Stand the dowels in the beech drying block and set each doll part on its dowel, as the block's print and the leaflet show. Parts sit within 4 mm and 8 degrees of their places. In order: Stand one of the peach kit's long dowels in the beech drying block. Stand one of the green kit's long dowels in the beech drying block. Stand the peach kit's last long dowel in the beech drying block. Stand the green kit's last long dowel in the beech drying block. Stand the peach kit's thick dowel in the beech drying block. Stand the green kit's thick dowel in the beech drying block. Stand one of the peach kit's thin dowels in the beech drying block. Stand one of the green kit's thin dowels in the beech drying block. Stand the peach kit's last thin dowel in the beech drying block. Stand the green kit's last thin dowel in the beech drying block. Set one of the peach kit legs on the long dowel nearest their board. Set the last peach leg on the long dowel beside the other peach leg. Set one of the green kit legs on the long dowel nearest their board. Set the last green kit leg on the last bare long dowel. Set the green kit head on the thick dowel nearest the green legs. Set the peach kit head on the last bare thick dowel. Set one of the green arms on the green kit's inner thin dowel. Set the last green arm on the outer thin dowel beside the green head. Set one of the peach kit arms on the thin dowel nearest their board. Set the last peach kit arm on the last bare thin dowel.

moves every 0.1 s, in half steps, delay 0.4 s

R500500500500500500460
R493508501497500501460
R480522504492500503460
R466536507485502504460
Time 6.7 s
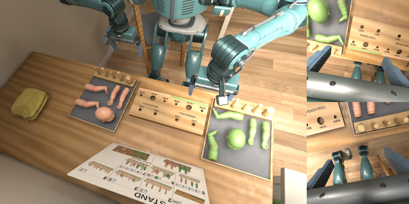C563 R459633378500600500405500532110e402589426 L536626314500600499405500532110e595583360

R456546509479502508460
R449552510472502509460
R447558507466502511468
R450562504468504512500
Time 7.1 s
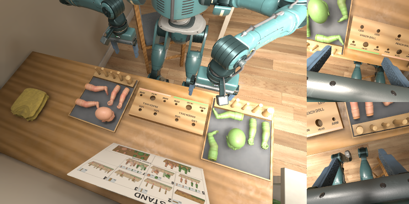C563 R456637379498600496405500532081e401591428 L536626314500600499405500532110e595583360

R460560497476502509500
R473550492484502506500
R486540492492500503500
R494524493497500501500
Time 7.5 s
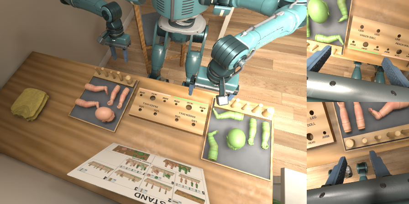C563 R445649380490596474406500534045e393597440 L536626314500600499405500532110e595583360

R498508495
hold
R500500500
hold
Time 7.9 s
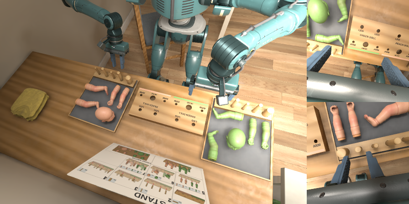C563 R440659379486593465406500535036e391604447 L536626314500600499405500532110e595583360

R498508499
R496518494
R496530489
R495536487e501506492
R493538486499500502500
R495534487
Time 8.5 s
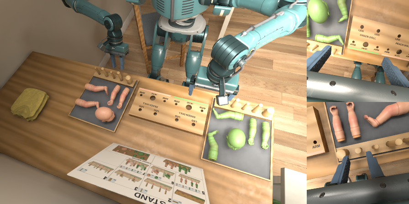C563 R440660379486593465406500535036e391604447 L536626314500600499405500532110e595583360

R498528490
R498518495
R497510497
hold
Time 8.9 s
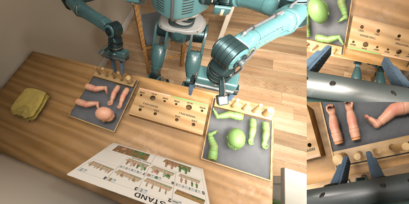C563 R439667376486593465406499535036e391606445 L536626314500600499405500532110e595582360

hold
R500500500500500500464
hold
hold
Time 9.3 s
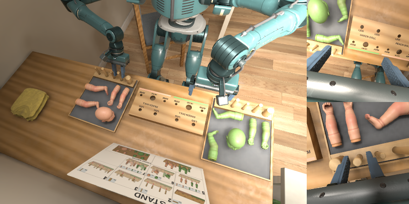C563 R438671374485592465406499535036e392608444 L536626314500600499405500532110e595582360

hold
hold
hold
hold
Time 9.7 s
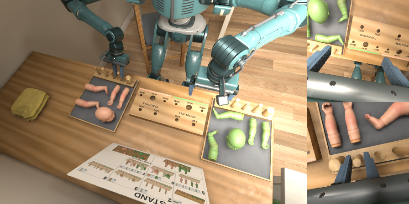C563 R438672374485592465406499535022e392608444 L536626314500600499405500532110e595582360

hold
R500484500 L518508504498496499460
R502468496 L540518509496492500460
R505456480500498500500 L560524514493486501460
R510452458500496500500 L572528515491480500460
R518450436500494500500 L580530517487476499460
